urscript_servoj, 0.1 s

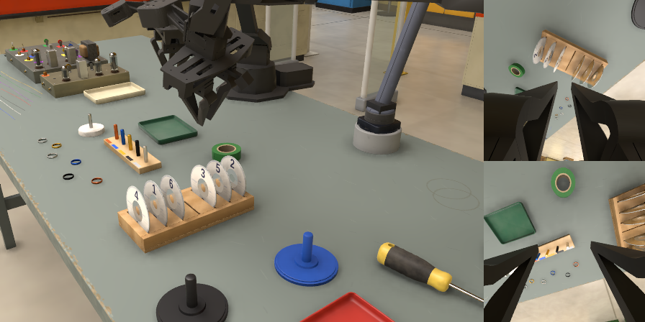R joints 44 33 50 -1 97 54, 428 -118 184, 1 -1 -100, 17 99 -1, 66. L joints 33 25 62 18 81 -28, 467 137 200, 1 -37 -93, 86 47 -17, 17. Camera 708 737 444, -40 -80 -44, -89 45 0
servoj([0.7686, 0.5684, 0.8709, -0.0125, 1.6994, 0.9343]) # right
rq_move(0) # right
servoj([0.5691, 0.4347, 1.0863, 0.3086, 1.4086, -0.4892]) # left
rq_move(188) # left

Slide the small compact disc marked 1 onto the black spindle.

servoj([0.5410, 0.5469, 1.0215, 0.3655, 1.3066, -0.7396]) # left
